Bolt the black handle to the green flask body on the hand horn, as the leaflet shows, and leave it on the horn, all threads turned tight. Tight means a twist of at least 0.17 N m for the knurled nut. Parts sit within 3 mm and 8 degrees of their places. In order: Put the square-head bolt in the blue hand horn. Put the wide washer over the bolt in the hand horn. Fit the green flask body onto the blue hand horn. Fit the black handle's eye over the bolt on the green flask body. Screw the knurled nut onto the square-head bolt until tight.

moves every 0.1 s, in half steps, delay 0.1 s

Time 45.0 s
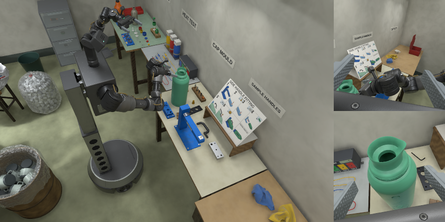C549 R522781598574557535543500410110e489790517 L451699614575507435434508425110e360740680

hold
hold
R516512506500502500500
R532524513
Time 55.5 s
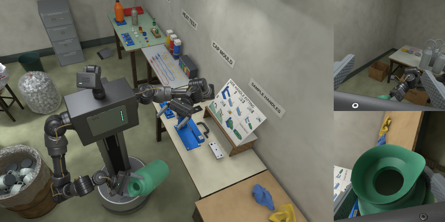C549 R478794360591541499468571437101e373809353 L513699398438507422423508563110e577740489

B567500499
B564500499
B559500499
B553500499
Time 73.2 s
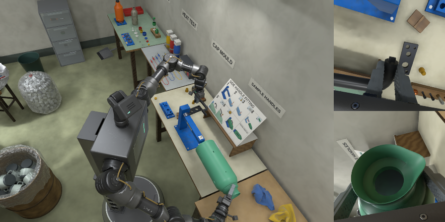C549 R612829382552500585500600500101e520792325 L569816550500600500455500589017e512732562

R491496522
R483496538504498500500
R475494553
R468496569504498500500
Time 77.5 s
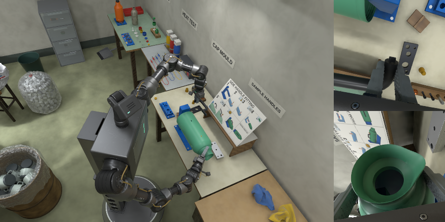C549 R582837451551500586500600500101e497815357 L569816551500600500455500589017e512732562

R500508500
hold
R498500500
hold
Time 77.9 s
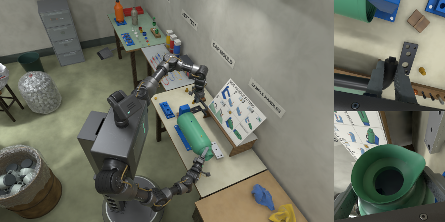C549 R582838451551499586500600501101e497815358 L569816551500600500455500589017e512732562

hold
hold
R500500498500500500510
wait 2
R500500500500500500500
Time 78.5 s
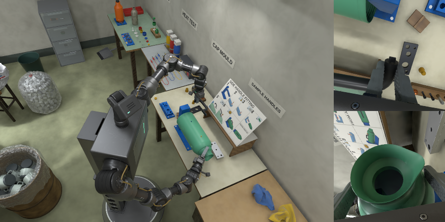C549 R582838451551500586500600501110e497815358 L569816551500600500455500589017e512732562

R496500494
R485498478
R475500459
R469500445
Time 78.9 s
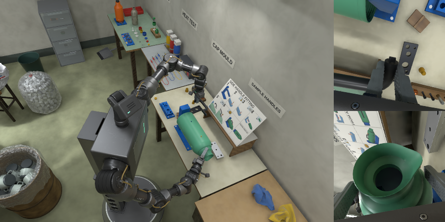C549 R580838448551500586500600500110e496816356 L569816551500600500455500589017e512732562

R464500441
R469500449
R477500461
R487500480
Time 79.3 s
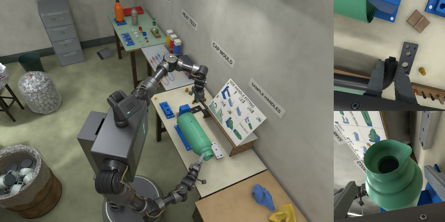C549 R574839437551500586500600500110e488821345 L569816550500600500455500589017e512732562

hold
hold
R494500486 L511496476498500490500
R485498472 L523490449495500480500
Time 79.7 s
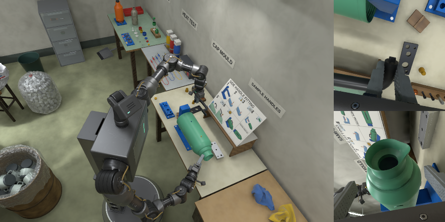C549 R573838436551500586500600500110e486821342 L569816550501600500455500589017e512732562

R477496457 L532484423495502470500
R477492449 L538482407495504464500
R479488445 L539482399493506460500
R481486444 L537482397493508460500
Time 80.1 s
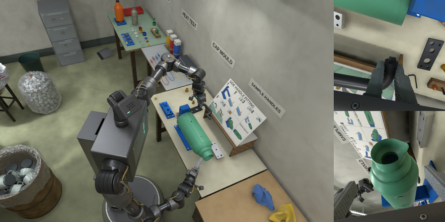C549 R568837425551500586500600500110e480822333 L577813531526597496459514590017e508733563

R481484444 L531484399495512462500
R483484444 L523484399497516464500
R481484444 L520484401499520466500
R483484444 L516484404499522466500
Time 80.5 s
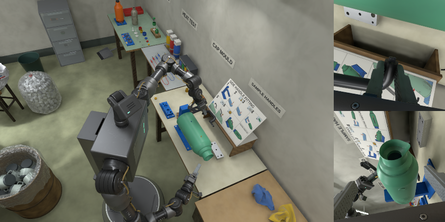C549 R565834415551500586500600500110e476822325 L582810513547588491472524593017e509734563

R483484444e473496461 L512484406499524466500e520506491
R483484444 L510484410501524468500
R481484444 L508486412501524470500
R483484444 L506486412503526470500
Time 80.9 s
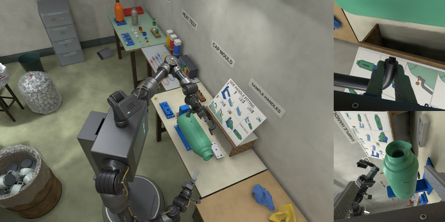C549 R561831403551500586500600500110e470821316 L585807494563575483494527596017e514735561

R481484444 L504486412503526468500
R481484444 L502486414503526468500
R483484444 L502486416505524468500
R483484446 L502486422505522468500
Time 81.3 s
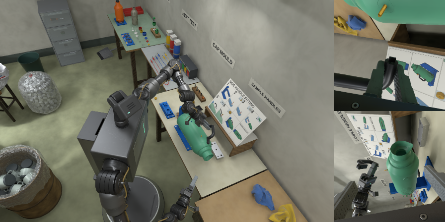C549 R556827390551500586500600500110e463817304 L586804473576559471519522596017e520743557

R485484448 L500488430507516468500
R485488452 L500488440507508468500e521582467
R487486458 L503488454507500470500e513610458
R487488462 L503492470507494472500e495644448
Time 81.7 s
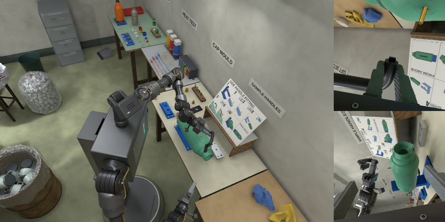C549 R554825381551500586500600500110e460814298 L586802461583545467530513594017e524754553

R487490462 L502496484507490474500e478664433
R485488460 L502496492507486474500e464674411
R485486456 L502498496507480474500e447674395
R485486452 L500500502507474474500e429664388
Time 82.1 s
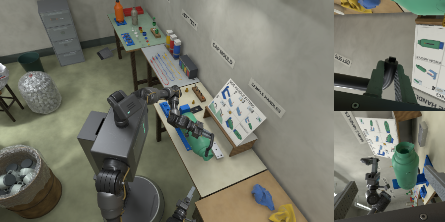C549 R551822373551500586500600500110e456811293 L586800457591531475525504597017e521784540

R483486448 L496500512505470472500e417636390
R481484446 L491500520503468472500e411608402
R481484444 L483498526501466472500e406586416
R483484448 L477496525499470472500e410564432
